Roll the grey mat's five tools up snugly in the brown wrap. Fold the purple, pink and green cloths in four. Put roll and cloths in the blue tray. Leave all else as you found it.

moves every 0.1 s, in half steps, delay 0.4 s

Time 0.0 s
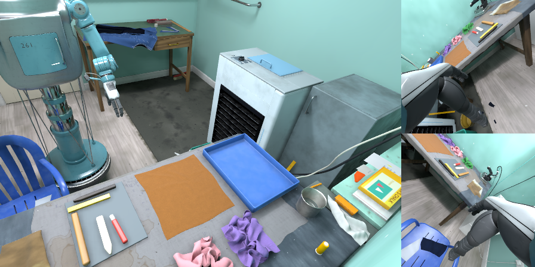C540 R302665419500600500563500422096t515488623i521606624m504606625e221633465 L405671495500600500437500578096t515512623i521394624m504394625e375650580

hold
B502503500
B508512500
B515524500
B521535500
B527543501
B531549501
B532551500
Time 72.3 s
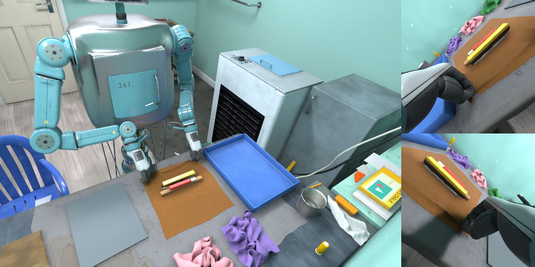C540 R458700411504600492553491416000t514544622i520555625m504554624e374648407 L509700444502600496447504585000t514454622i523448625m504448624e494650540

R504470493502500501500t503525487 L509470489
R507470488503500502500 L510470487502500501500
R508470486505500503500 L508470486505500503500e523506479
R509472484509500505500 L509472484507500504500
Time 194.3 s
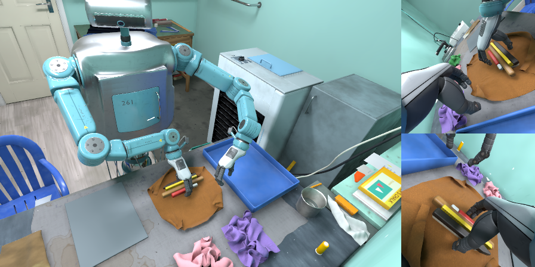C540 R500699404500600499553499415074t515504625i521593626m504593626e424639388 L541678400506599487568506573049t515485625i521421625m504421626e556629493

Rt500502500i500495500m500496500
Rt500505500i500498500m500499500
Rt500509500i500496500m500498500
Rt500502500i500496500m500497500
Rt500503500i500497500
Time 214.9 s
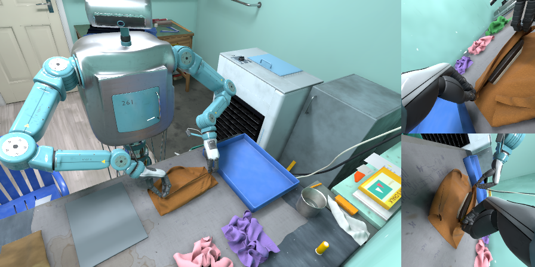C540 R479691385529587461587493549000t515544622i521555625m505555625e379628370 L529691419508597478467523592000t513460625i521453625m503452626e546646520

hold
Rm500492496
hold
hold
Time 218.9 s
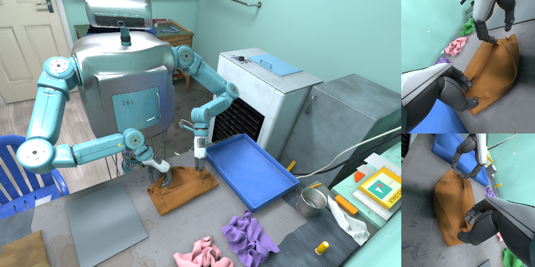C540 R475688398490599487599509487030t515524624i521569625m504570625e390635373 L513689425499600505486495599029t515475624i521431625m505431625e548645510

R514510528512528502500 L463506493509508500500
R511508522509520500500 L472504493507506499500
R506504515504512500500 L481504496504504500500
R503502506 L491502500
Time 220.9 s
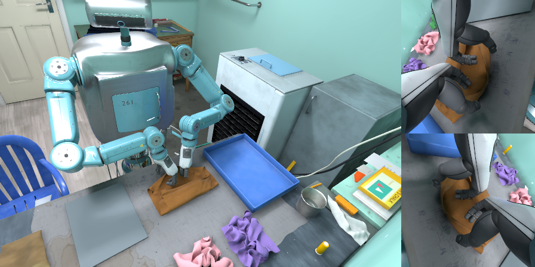C540 R479696411471595515584533456044t515517624i521576625m504577625e406644382 L499696425499595533497467594045t515483624i521423625m504423625e541652492

R478500502 L508500518
R479500500 L511500518
R479500497 L512500516
R482500492 L515500513
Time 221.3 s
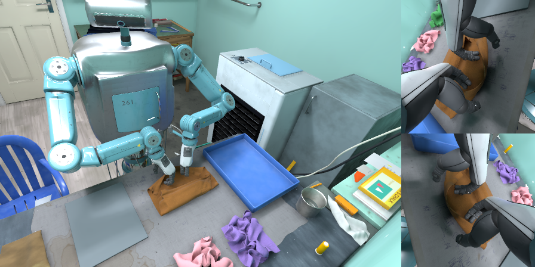C540 R476697412471595515584532456044t515517624i521576625m504577625e404645382 L500697428499595532496468595045t515483624i521423625m504423625e542651494

R484498488 L518498508
R488498484 L520498505
R492498482 L519498499
R496494482 L518494496
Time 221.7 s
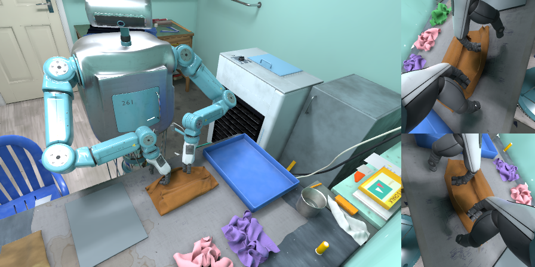C540 R471697412471595515584532456044t515517624i521576625m504577625e400645381 L502697432499595532496468595045t515483624i521423625m504423625e544650499

R499488486t500501500 L515488494t500499500
R501490489i500499500m500499500 L510490494t500496500i500504500m500504500
R504496493497500496500t500507500i500496500m500498500 L504498493497500501500t500495500i500505500
R507502495t500503500i500498500 L500502491495500502500t500495500m500504500
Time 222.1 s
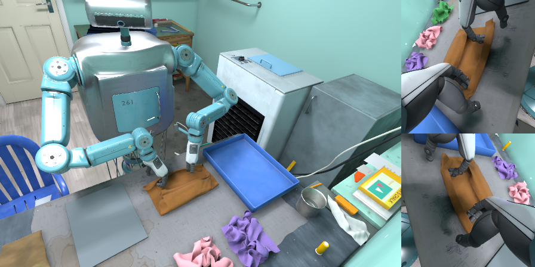C540 R468697408471595515584533456044t515517624i521576625m504577625e396644379 L506697433499595532496468595045t515483624i521423625m504423625e546648501

R508504498498500495500t500505500i500495500m500495500 L500504491494500499500t500496500i500504500m500505500
R508504498497500494500t500508500i500491500m500490500 L500504491494500499500t500491500i500509500m500509500
R506504497497500494500t500502500i500499500m501500500e499496497 L498504492494500499500t500496500i500504500m500505500
R507504495497500496500t501509498i500495499m500498499 L500504491493500501500t500493500i500507500m500507500
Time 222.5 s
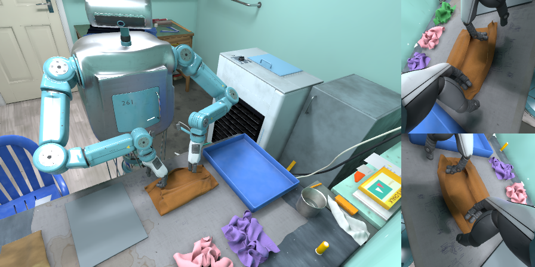C540 R469695406473595514584531455039t515520624i521574625m504575625e395643379 L508695431499595531497469595037t515479624i521427625m505427625e547646501

R508504493497500496500t500503500i500496500m500496500 L500504491t500497500
R507504495497500494500i500496500m500496500 L500504491496500500500t500496500m500504500
R506504497t499501501i500497501m500496501 L500502491494500499500t500496500i500504500m500505500
R505502498497500496500t500503500i500496500m500496500 L499502493t500496500i500504500
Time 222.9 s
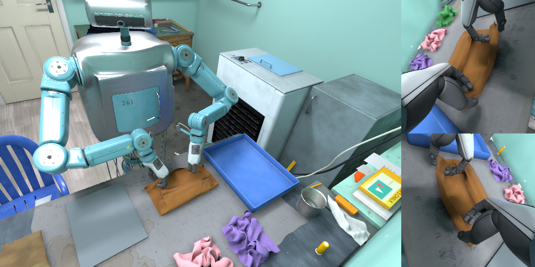C540 R471696406476596513585527455029t515526624i521569625m504570625e395643379 L508696429499596527496473596024t515473624i521434625m505434625e546647502

Rt500504500i500496500m500495500 Lt500496500i500504500m500505500
Rt500504500i500495500m500495500 Lt500496500i500504500m500505500
Rt500504500i500495500m500495500 Lt500496500i500504500m500505500
Rt500504500i500495500m500495500 Lt500496500i500505500m500505500
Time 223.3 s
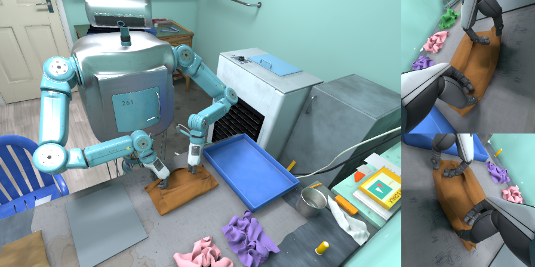C540 R472697405479597511586524454021t515529624i521565625m504566625e395643379 L508697428499597523497477597015t515469624i521438625m505439625e546648502

Rt500504500i500495500m500495500 Lt500496500i500505500m500504500
Rt500504500i500495500m500495500 Lt500496500i500505500
Rt500504500i500494500m500495500 Lt499495500i500504500
Rt500504500i500494500m500495500 Lt499495500i500506499m500505500
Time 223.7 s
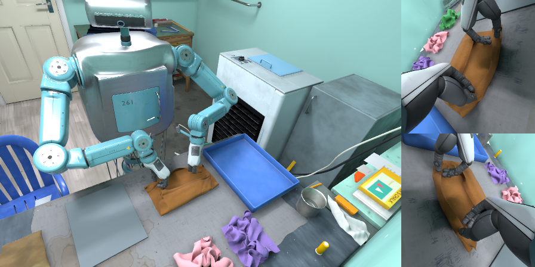C540 R473697405480597510586523454009t515534624i521558625m504559625e395644379 L508697427499597523496477597003t516463624i521444625m505446625e546648502

Rt499504500i500494499m500495500 Lt500494500
Rt499505500i500495498m500495500 Lt500494499
Rt500506500m500496500 Lt501493497i500506498m500502498
Rt500507499 Lt501484495i499511496m500505497
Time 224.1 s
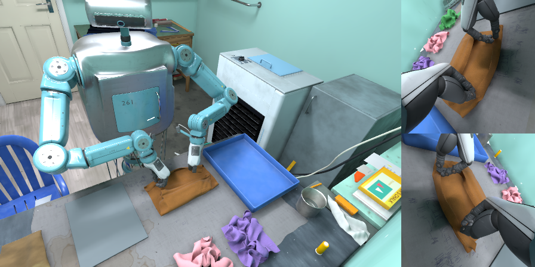C540 R473697405480597510586523454000t516539624i521552626m504553625e395644379 L508697427499597523496477597000t515459625i521448626m505449625e546648502

Rt501507498i499496499m500497499 Lt502476491i498516493m500508496
Rt502514494i498491497m501495497 Lt503472489i497518492m501509496
R500496500499502497500t502513495i498491497m501496497 L502496501497498501500t503476490i498515493m501506496
R497490501497506494500t501500498i500504500m500508500 L503488504493494501500t503492497i500502499m500494500
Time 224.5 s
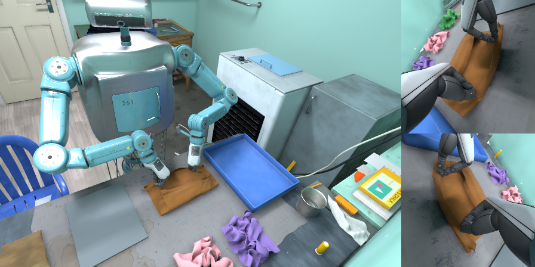C540 R473697405480597510586523454000t515541626i522550625m504548626e395644379 L508697427499597523496477597000t515459625i522450626m504452626e546648502

R492484502494512490500t501483500i500519501m499519502 L505482507487488499500t501515500i500482501m499479500
R489480503492518486500t501476500i500524501m500526500 L506480510483482497500t501523499i502473500m499475501
R486482504488524484500t500478500i500521499m500517499 L509482512480478498500t501523500i501477500m500483499
R484486505488526484500m500512499 L511486513481476496500t500516499i499486499m500488499
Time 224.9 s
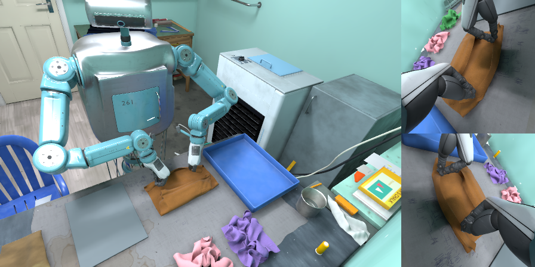C540 R473696404481598510586521453000t515542625i521550626m504548625e395644379 L508696427499598522495478598000t514457625i521452625m505453626e546648502

R483490506490524485500i500505499 L512490516482476495500
R486494504492518491500 L509494512486480497500
R490498501494512494500 L507498508492486498500
R496500500497506496500
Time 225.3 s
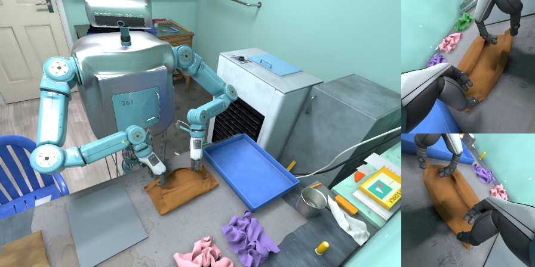C540 R471693405491599506581511442034t515522625i521572627m504571626e391646380 L509693428498599511484489598031t515475625i523428626m504430626e546647509

L502500501498498499500
hold
hold
R508502502498502499500t500501500i500499500m500499500 L489504496500506500500t500499500
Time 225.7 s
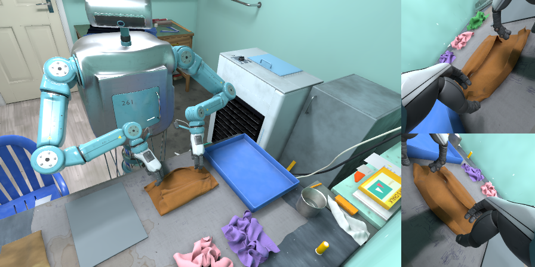C540 R468691405500600500572500431044t515517624i521576626m504577626e389649382 L512691431500600500469500595045t515483624i521423625m504423625e545647515

R515504506497504498500 L477506492498512499500t500494500i500503500m500501500
R517508507497504498500 L474510490496516500500t500499500i500501500
R516514504497504498500 L475514491494516499500t500496500i500502500
R512520502497502496500 L479520493497512498500t500502500i501500500
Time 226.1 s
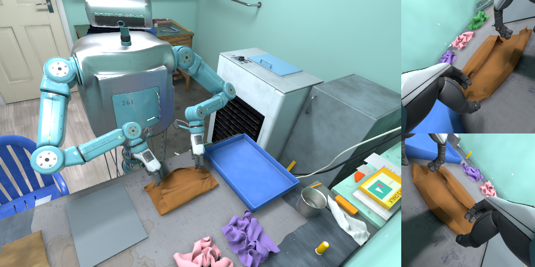C540 R468692405500600500572500431044t515517624i521577626m504577626e388649382 L512691431500600500469501595045t515483624i521423625m504423625e545647516

R510524503497502496500 L484524496498508499500
R504522500e503504504 L490522497
R502518501 L498520499
R501518498 L500516500i499500500
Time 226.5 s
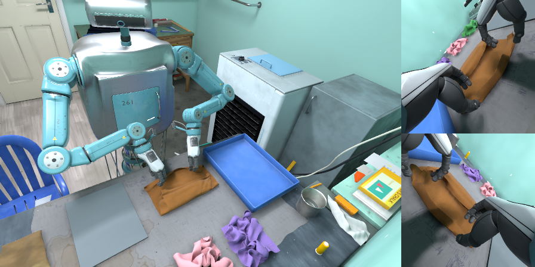C540 R472694406502600498570497428043t515518624i521576626m504576625e392651385 L506694429501600497480504598040t515479624i521425625m504424625e544649515

R500516500 L500516500
R499510502 L500510500
hold
hold
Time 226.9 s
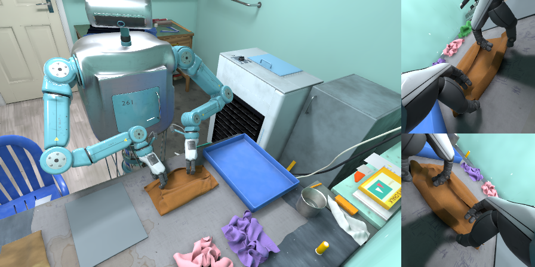C540 R473698406503600497569495428043t515518624i521576626m504576625e392652386 L505698428501600496482504598042t515482624i522425625m504424625e542651515

Rt500502501i500497500m500497500 L501502503t500498500i500502500m500502500
R496502503t500503500m500498499 L500502504t500497500i500501500m500501500
R495502504t501511499i499492499m500496499 L499502506t501489498i500506499m500503499
R495502504t501516497i499489498m500494499 L500500504t501485497i500509498m500505499
R496502503t502522494i499486496m500492498 L500500504t502480495i500513497m500507498
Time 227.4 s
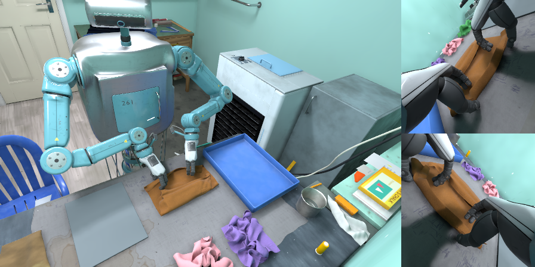C540 R473700407503600497569495428042t515518624i521576626m504576625e392653386 L505700428501600496482504598042t515482624i521425625m504424625e541652515

R496500503t501517495i500488497m500492498 L500498504t501485496i500510498m500507499
R495500504t501513496i500490498m500492499 L499498506t501488497i500509499m500506499
R497500505t501509497i500492498m500494499 Lt498511505i500495503m500500502
R497498505t501509497i500491497m501494499 L500500504t498511505i500496503m500501502
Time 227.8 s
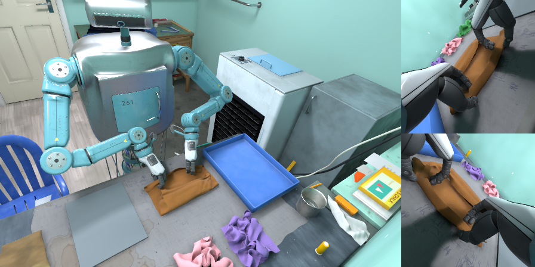C540 R472700407503600497569496428026t516528623i521567625m504571625e392653386 L505700429501600496482504598028t516472623i521431624m504428624e542651516

R495498504t501511496i500490496m501495499 L499500506t498507504i500499502m500502502
R495500504t501511496i500489497m500495500 L499500506m500504500
R495500504t501512495i499488496 L497500505t500496500i500504500m500505500
Rt501513495i499487496m500495499 L499500506t500496500i500505500m500505500
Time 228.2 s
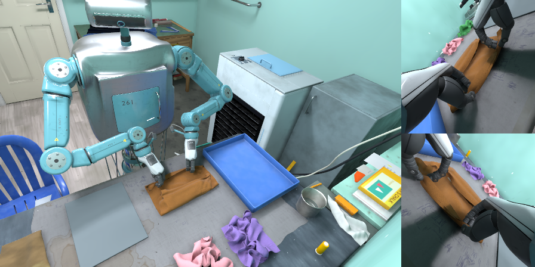C540 R471700408503600497569495428002t517542620i521558623m504561623e391654387 L504700430501600496482504598007t517459620i521440623m504434624e542651517

R496500503t501514494i499487495m500495498 Lt500496500m500505500
R495500504t502515494i499486495m500495498 L500500504t500496500i500505500m500505500
R495500504 L500500504t500496500i500505500m500505500
L500500504t500496500i500506500m500505500
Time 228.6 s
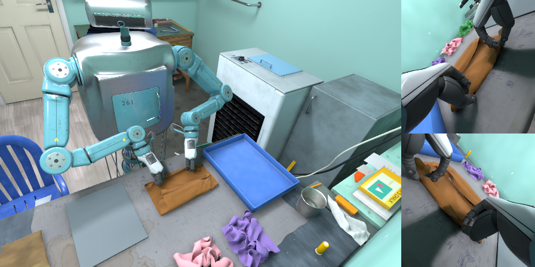C540 R471700409503600497569495428000t516542620i521557624m504558623e391654387 L504700431501600496482504598011t515465624i521440625m504438625e542651518

Rt502516493i499485494m501495498 Lt500496500i500507500m500505500
Lt500494500i500508499m500506500
Lt500493499i500508497m500506499
Lt500497499i500505499m500507499
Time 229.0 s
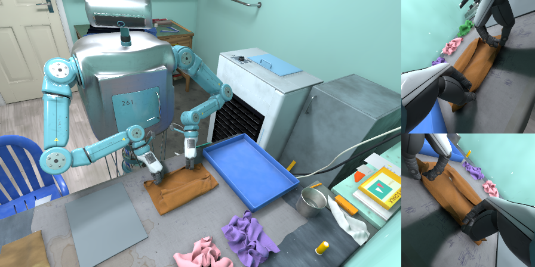C540 R470700410503600497569495428000t516542621i521557624m504556623e390654387 L504700432501600496482504598002t515462625i521444626m504444626e542650518

Lt501487495i499511496m500505497
Lt502477491i498517493m500507495
Lt503469486i497522490m501509494
hold
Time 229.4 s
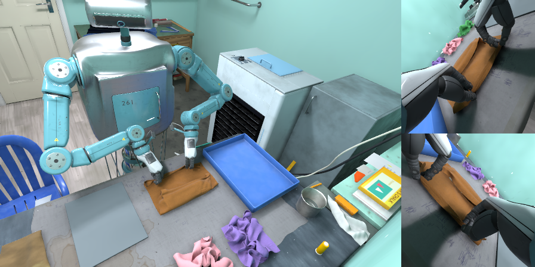C540 R470700410503600497569495428000t516542621i520557624m505555623e390654387 L504699432501600496482504598000t515462626i522446627m504447627e542650519

hold
hold
R503484499503500504500 L501486498503496502500e505496487
R506468497506500506500 L502470492506490501500e505500475
R508460493506500506500 L505460487508486502500e503504467
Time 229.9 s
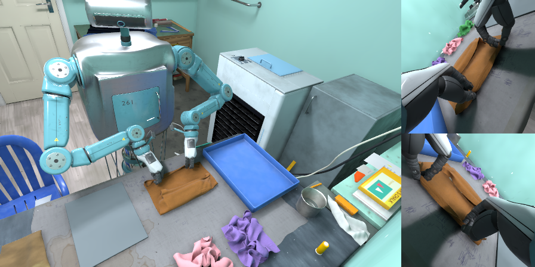C540 R470700410503600497569495428000t516542621i520557624m505555623e390654387 L504699432501600496482504598000t516461625i522447626m505450625e542650519

R509462489506500506500 L509460484508486502500
R513462482506500506500 L511462481508488502500
R515464477506500506500t502517493 L513464477508490502500
R517468473506500506500e518476480 L515468474508494502500
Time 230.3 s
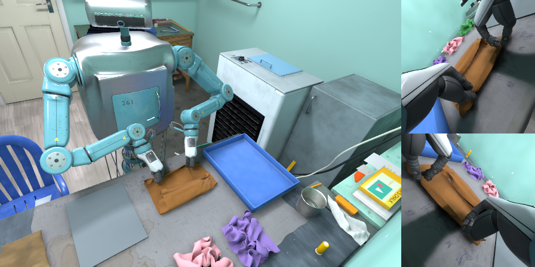C540 R470696409501600499569498428000t516542621i520557624m505555623e392653386 L504696432500600498479502598000t516460625i522447626m505450625e542650516

R517470473506500506500i500485494 L518470471508498502500
R519472470506500506500i500484494m500495498 L520474468508500502500
R520476468508500507500 L521476466510500503500
R522482464508500507500 L520482465510500503500
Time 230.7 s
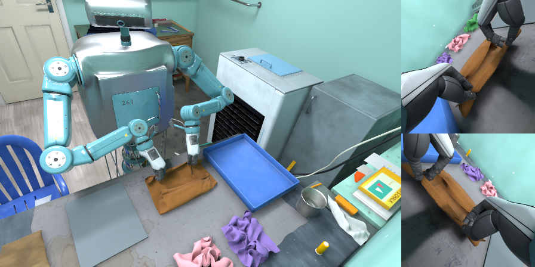C540 R472689407498600502569503428000t516542621i520557624m505555623e395650384 L506689429499600503471497596000t515460625i522447626m505450625e543651508

R523486463507500508500t502518492m500495498 L523486463510500503500
R523490463507500508500 L523490463510500503500
R524492461508500507500i500484493m500495498 L523492463510500503500
R524496461508500507500 L524496461510500503500
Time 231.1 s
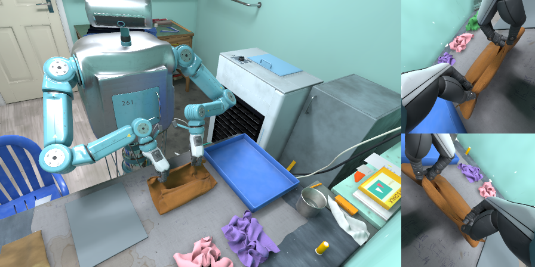C540 R477683400493599508569511428000t516542622i520557625m505555623e399645380 L510683422497599510469489595000t515460625i522447626m505450625e544650499

R524498461506500506500m500495498 L524498461510500503500
R525506464508500507500 L523504463510500503500
R522512464508500507500t501519492e522484498 L522512464510500503500
R521518466508500507500 L521518466510500503500
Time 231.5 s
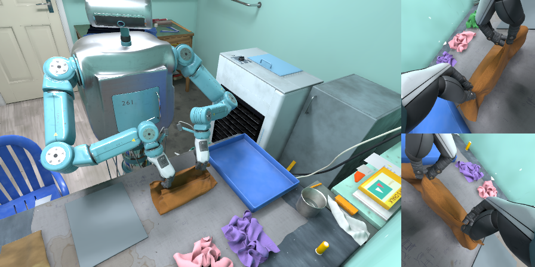C540 R481680392487598514568519429000t516542622i520557625m505554623e403641379 L515680414494598518470481594000t515460625i522448626m505450625e544648491

R519520470508500507500 L519520470510500503500
R515518477506500506500i499483493m500495498 L515518477508500502500
R510514483504500505500 L510514483506500501500
R508514486503500504500 L508514486504500500500
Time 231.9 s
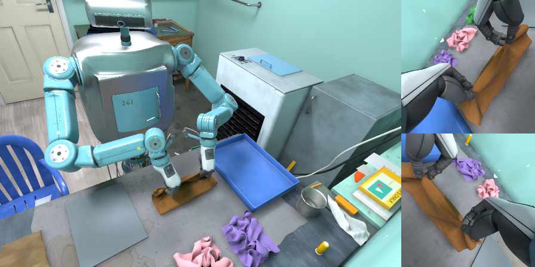C540 R486681385482596519567527430000t517542622i521556625m504553623e407638378 L520681407492596525471473592000t515460625i522448626m505450625e543646482

R507516488503500504500t501520491 L507516488503500502500
R509518489503500504500 L509518489503498502500
R509516489503500504500 L509518489504498500500
R506516490505500503500 L507516488506500501500
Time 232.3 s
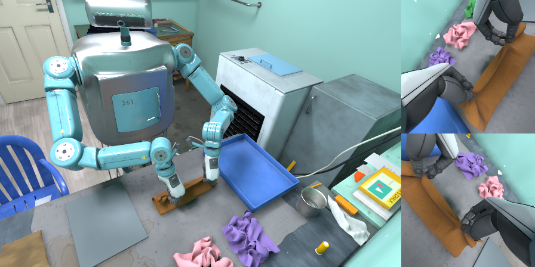C540 R489685380477594524565533432000t517542622i524556625m504552623e411637379 L523685402490594532471467590000t515460625i522448626m505451625e542645477

R505518491505500503500m501496498 L506518490
R505520491503500504500 L505518491504500500500
R505518491503500504500 L504518493504500500500
R503512495 L502510497503500502500
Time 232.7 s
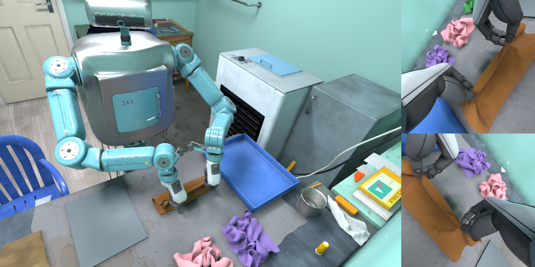C540 R491688377475593526565536433000t517542622i524555625m504552623e414637380 L524688399489593534471464589000t515460625i522448626m505451625e540645474

L501504498
hold
hold
hold
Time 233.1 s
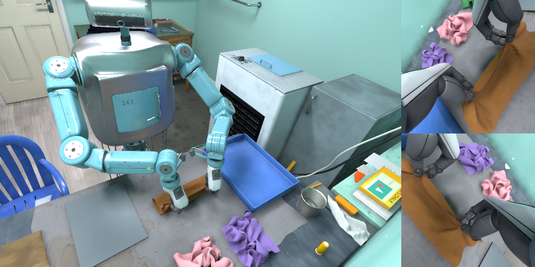C540 R492692375472592528564540434000t517542622i524555625m505552623e417637382 L525692397488592538471460587000t515460625i522448626m505451625e538645471

R502502497502500501500 L505502496502496501500
R505504491503500502500 L507504492502494501500
R508506491 L506506490504496500500
R507506492501500503500 L506508490504498500500
R505506491501500503500 L506508490
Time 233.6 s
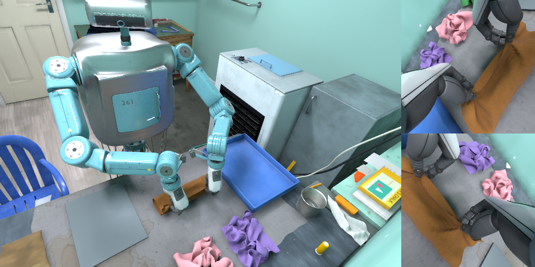C540 R492693375472591529563540434000t517542622i524555625m505552623e417637382 L526692397487591539472459587000t515460625i522448626m505451625e538645471

R504508493 L506508490502500501500
R503506495502500501500
L501502498
hold
